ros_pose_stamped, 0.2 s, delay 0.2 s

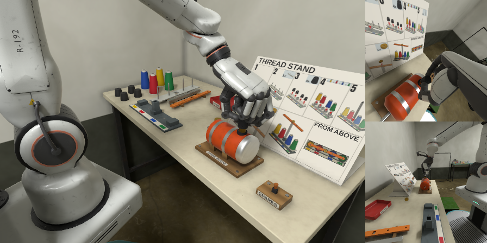R 438 -279 133, 0 0 -100, 0 -100 0, 10, tips 26 42 154, 25 86 156, 9 62 91, -14 59 81, -31 59 73. Base. Camera -114 -430 431, 75 48 -46, 54 -84 -1
pose: {position: {x: 0.4379, y: -0.2789, z: 0.1332}, orientation: {x: -1.000, y: 0.001, z: 0.002, w: 0.002}}
gripper: {position: 0.0101}
thumb: {thumb_x: 0.0263, thumb_y: 0.0425, thumb_z: 0.1543}
index: {index_x: 0.0252, index_y: 0.0857, index_z: 0.1562}
middle: {middle_x: 0.0091, middle_y: 0.0620, middle_z: 0.0905}
ring: {ring_x: -0.0139, ring_y: 0.0591, ring_z: 0.0808}
little: {little_x: -0.0308, little_y: 0.0591, little_z: 0.0735}
base: {forward: 0.0000, left: 0.0000, turn_left: 0.000}

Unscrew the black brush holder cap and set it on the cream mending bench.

pose: {position: {x: 0.4361, y: -0.2794, z: 0.1329}, orientation: {x: -0.965, y: -0.263, z: -0.001, w: 0.000}}
gripper: {position: 0.0000}
thumb: {thumb_x: 0.0244, thumb_y: 0.0498, thumb_z: 0.1512}
index: {index_x: 0.0271, index_y: 0.0783, index_z: 0.1534}
middle: {middle_x: 0.0090, middle_y: 0.0642, middle_z: 0.0891}
ring: {ring_x: -0.0144, ring_y: 0.0614, ring_z: 0.0790}
little: {little_x: -0.0305, little_y: 0.0596, little_z: 0.0727}
base: {forward: -0.0001, left: 0.0000, turn_left: 0.000}
